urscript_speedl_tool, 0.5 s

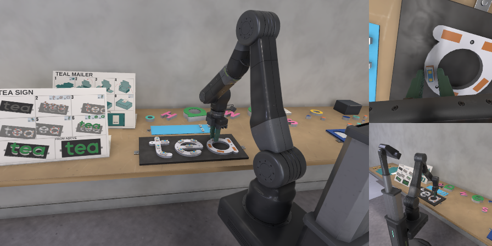R 183 551 979, 0 100 0, 51 0 -86, 24. Base. Camera 586, 3 44 90, 100 -6 0

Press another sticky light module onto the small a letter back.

speedl(in_tool([0.001, -0.004, -0.038, 0.00, 0.00, -0.04]), a=5)
rq_move(193)
set_base([0.000, 0.000, 0.000])
